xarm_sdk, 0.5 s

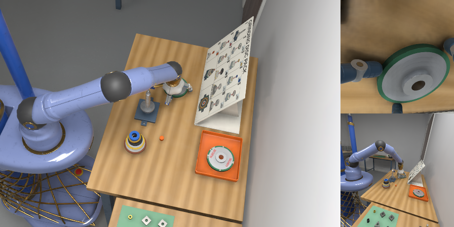R 500 359 7, 4 28 -96, 16 94 29, 104, tips 0 -29 131, 65 37 148, -66 38 148. Base. Camera 559 -595 1402, -3 52 -86, 98 19 8
arm.set_servo_cartesian([500.4, 359.3, 6.5, 163.3, -0.2, 170.6])
arm.set_gripper_position(622)
arm.move_thumb(0.0, -28.9, 130.7)
arm.move_index(65.1, 37.4, 148.4)
arm.move_middle(-65.9, 38.0, 148.2)
base.move(0.0, 0.0, 0.0)

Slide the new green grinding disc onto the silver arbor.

arm.set_servo_cartesian([500.6, 359.8, 5.7, 163.1, -0.4, 170.6])
arm.set_gripper_position(461)
arm.move_thumb(0.0, -31.5, 133.2)
arm.move_index(35.6, 23.4, 152.9)
arm.move_middle(-36.1, 22.9, 152.8)
